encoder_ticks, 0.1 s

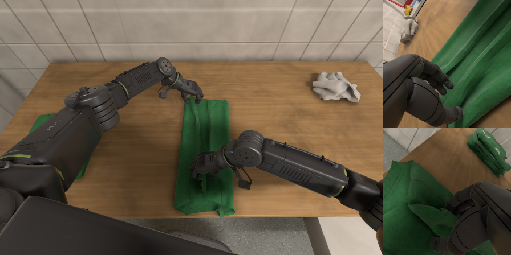R joints 49 32 -82 112 68 -55 -26, 338 28 837, 0 0 -100, -17 99 1, 35, tips 12 16 104, 18 63 105, 3 64 105, -10 64 102, -23 66 92. L joints 63 23 -73 40 112 -54 -86, 647 147 830, 16 -6 -98, -18 98 -9, 27, tips 12 -19 104, 18 -60 105, 3 -59 105, -11 -60 102, -23 -62 92. Torso joints 751. Base. Head 14 55. Camera 124 18 1410, 55 14 -82, 24 -97 0
2611,2408,1112,3326,2826,1421,1751,35,12,16,104,18,63,105,3,64,105,-10,64,102,-23,66,92,2762,2309,1223,2501,3319,1430,1074,27,12,-19,104,18,-60,105,3,-59,105,-11,-60,102,-23,-62,92,751,0,0,2048,2208,2674

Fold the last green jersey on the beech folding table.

2609,2420,1112,3332,2829,1424,1745,35,12,15,104,18,63,105,3,63,105,-10,64,102,-23,66,92,2763,2303,1222,2498,3317,1432,1077,28,12,-19,104,18,-59,105,3,-59,105,-10,-60,102,-23,-62,92,751,0,0,2048,2210,2674
